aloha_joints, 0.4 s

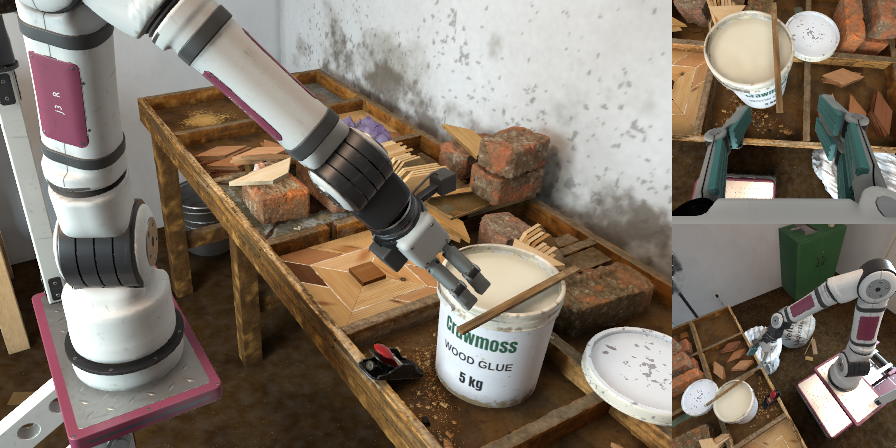R joints -64 -11 -109 130 46 25 90, 658 -264 322, 64 0 -77, 5 -100 5, 72. Torso joints 394. Camera 183 -789 818, 43 74 -52, 87 -49 1
[-1.120, -0.187, -1.900, 2.269, 0.797, 0.441, 1.573, 0.60, 0.394]

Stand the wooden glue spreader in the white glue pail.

[-1.521, -0.318, -2.162, 2.162, 0.382, 0.413, 1.981, 0.50, 0.394]
